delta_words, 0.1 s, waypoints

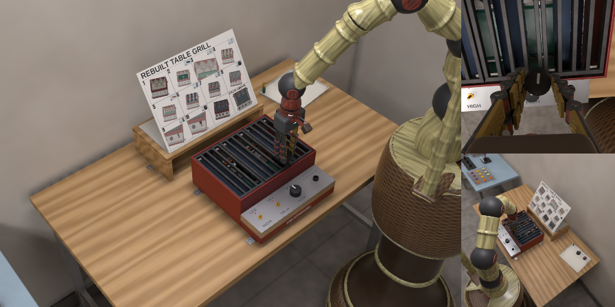R 179 1299 1322, 1 100 1, 78 -1 63, 38. Base. Camera 1503, 0 70 71, 100 0 0

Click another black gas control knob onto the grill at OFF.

R left 20 down 20 near 90 tipnear 1 ccw 2 close 10 B500499500
